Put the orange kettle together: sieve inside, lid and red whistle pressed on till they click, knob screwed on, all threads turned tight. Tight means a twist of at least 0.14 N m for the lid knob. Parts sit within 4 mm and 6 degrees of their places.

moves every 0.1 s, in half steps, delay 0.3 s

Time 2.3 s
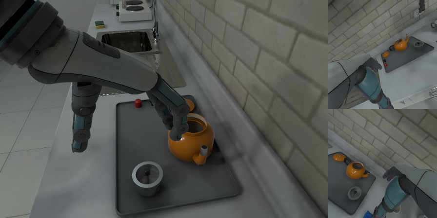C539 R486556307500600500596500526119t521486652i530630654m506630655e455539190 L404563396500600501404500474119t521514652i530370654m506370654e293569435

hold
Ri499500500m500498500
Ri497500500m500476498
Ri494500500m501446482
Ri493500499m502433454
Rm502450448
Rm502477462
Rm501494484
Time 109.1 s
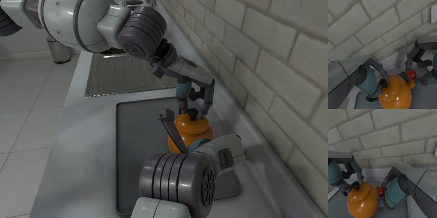C539 R525599337487571569598500519019t521531653i523586654m508554593e463584189 L520592363502600501404503471002t504459653i541428655m509444587e388533403

Lt519508500i482492500
Lt515504499i487497500
Lt508497499i494504500
Lt503491499i500510499
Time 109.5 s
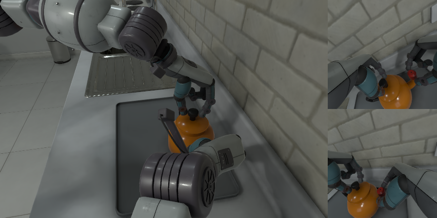C539 R525599337487571569598500519019t521531653i523586654m508554593e463584189 L520592363502600501404503471013t513466653i533419655m509444587e388533403

Lt501489498i501512498
Lt498491499
Lt497491498i502510497
Lt495490498i504510497
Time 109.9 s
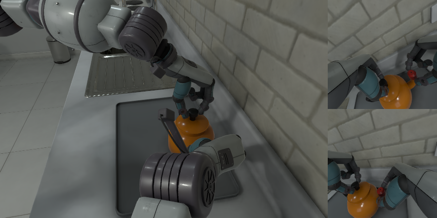C539 R525599337487571569598500519019t521531653i523586654m508554593e463584189 L520592363503600501404503471013t524466653i524420655m509444587e388533403

Lt494490498i506511497
Lt493488498i507512497
Lt493487498i506513497
Lt494486499i505514498
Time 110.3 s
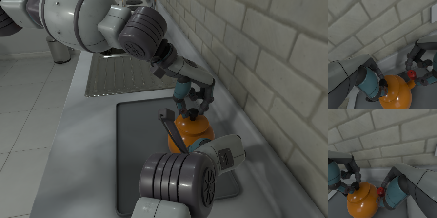C539 R525599337487571569598500519019t521531653i523586654m508554593e463584189 L520592363502600501404503471012t521465653i526420655m509444587e388533403

Lt496486499i503514498
Lt499486499
Lt496496499i504502499
Lt495500499i505499499
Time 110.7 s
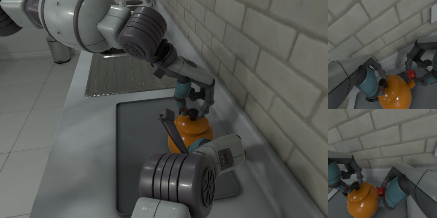C539 R525599337487571569598500519019t521531653i523586654m508554593e463584189 L520592363502600501404503471006t510461653i536425655m509444587e388533403

Lt496501499i503497499
Lt502506500i497494500
Lt511509500i489491500
Lt519510500i483491500
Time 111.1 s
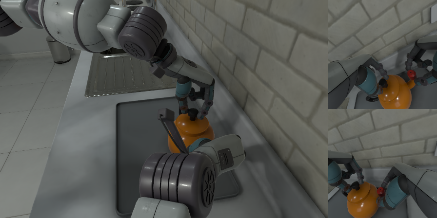C539 R525599337487571569598500519019t521531653i523586654m508554593e463584189 L520592363502600501404503471002t504459653i542427655m509444587e388533403

Lt518506500i485495500
Lt511500500i491501500
Lt504493499i497508499
Lt501489498i501511498
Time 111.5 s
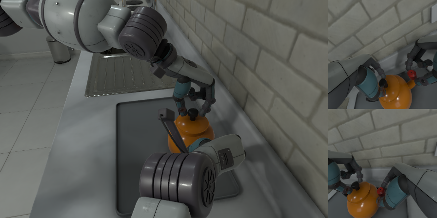C539 R525599337487571569598500519019t521531653i523586654m508554593e463584189 L520592363502600501404503471016t517467653i529418655m509444587e388533403

Lt498490498i501511498
Li502510498
Lt496491498i503510498
Lt494490498i505511497
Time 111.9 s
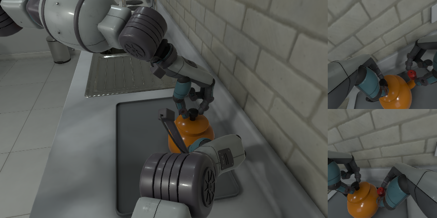C539 R525599337487571569598500519019t521531653i523586654m508554593e463584189 L520592363502600501404503471013t524465653i523420655m509444587e388533403

Lt493489498i507511497
Lt493487498i507512497
Lt494486499i506513498
Lt495485499i504514498
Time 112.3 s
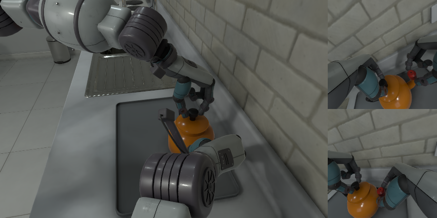C539 R525599337487571569598500519019t521531653i523586654m508554593e463584189 L520592363503600501404503471012t519465653i527421655m509444587e388533403

Li502513498
Lt495495499i503504499
Lt495499499i504500499
Lt495500499i504498499
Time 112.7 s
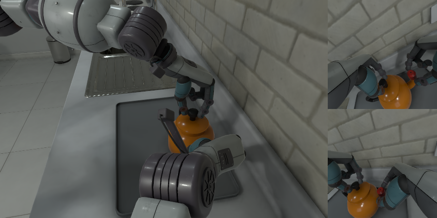C539 R525599337487571569598500519019t521531653i523586654m508554593e463584189 L520592363503600501404503471004t508460654i537426656m509444587e388533403

Lt500504500i501496500
Lt508508500i493492500
Lt517510500i485491500
Lt519508500i482493500
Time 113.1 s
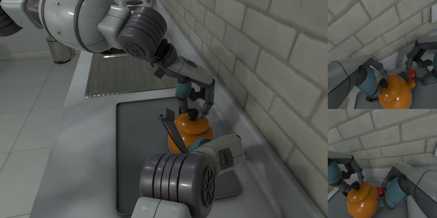C539 R525599337487571569598500519019t521531653i523586654m508554593e463584189 L520592363502600501404503471002t502458653i542427655m509444587e388533403

Lt514503500i488498500
Lt507496499i495505499
Lt502490499i500510499
Lt500489498i501511498
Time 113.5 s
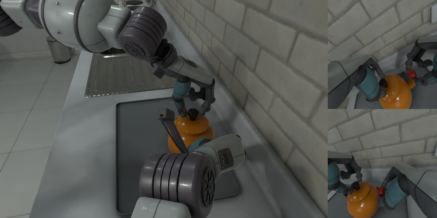C539 R525599337487571569598500519019t521531653i523586654m508554593e463584189 L520592363503600501404503471017t520468653i526417655m509444587e388533403

Lt498491498i502511498
Lt497491498
Lt495490498i505511497
Lt493489498i506511497
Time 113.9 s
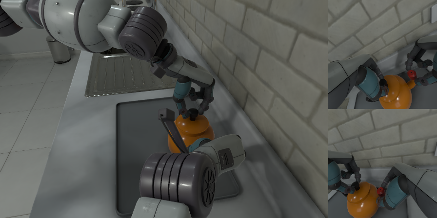C539 R525599337487571569598500519019t521531653i523586654m508554593e463584189 L520592363503600501404503471012t524465653i523420655m509444587e388533403

Lt492488498i507512497
Lt493487499i506513498
Lt495486499i505514498
Lt497486499i503514498
